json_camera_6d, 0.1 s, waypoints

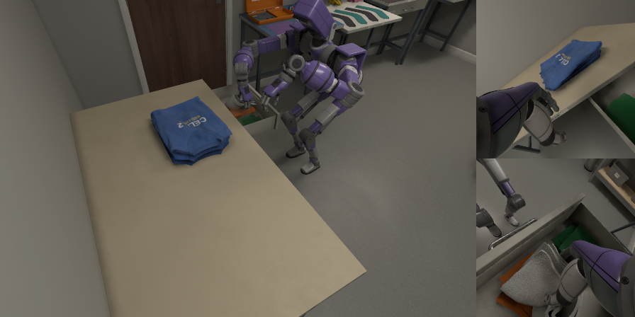R 25 -338 1637, -34 34 88, 59 80 -9, 49, tips 15 15 124, 21 79 125, 4 79 125, -13 79 122. L 147 -252 1291, -2 69 72, 88 -34 35, 41, tips 15 -19 124, 21 -74 125, 4 -75 125, -13 -75 122. Base. Camera 1697, 2 -69 -73
{"right": {"position": [0.025, -0.338, 1.637], "rotation": [0.735, -0.487, 0.471, 0.588, 0.804, -0.086], "gripper": 0.049, "thumb": [0.015, 0.015, 0.124], "index": [0.021, 0.079, 0.125], "middle": [0.004, 0.079, 0.125], "ring": [-0.013, 0.079, 0.122]}, "left": {"position": [0.147, -0.252, 1.291], "rotation": [-0.483, -0.641, 0.597, 0.875, -0.338, 0.346], "gripper": 0.041, "thumb": [0.015, -0.019, 0.124], "index": [0.021, -0.074, 0.125], "middle": [0.004, -0.075, 0.125], "ring": [-0.013, -0.075, 0.122]}, "base": [0.000, 0.000, 0.000]}

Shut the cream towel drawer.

{"right": {"position": [0.027, -0.336, 1.636], "rotation": [0.748, -0.474, 0.464, 0.608, 0.769, -0.194], "gripper": 0.059, "thumb": [0.015, 0.010, 0.124], "index": [0.021, 0.084, 0.125], "middle": [0.004, 0.084, 0.125], "ring": [-0.013, 0.084, 0.122]}, "left": {"position": [0.148, -0.253, 1.292], "rotation": [-0.483, -0.643, 0.594, 0.875, -0.332, 0.352], "gripper": 0.041, "thumb": [0.015, -0.018, 0.124], "index": [0.021, -0.074, 0.125], "middle": [0.004, -0.074, 0.125], "ring": [-0.013, -0.074, 0.122]}, "base": [0.000, 0.000, 0.000]}
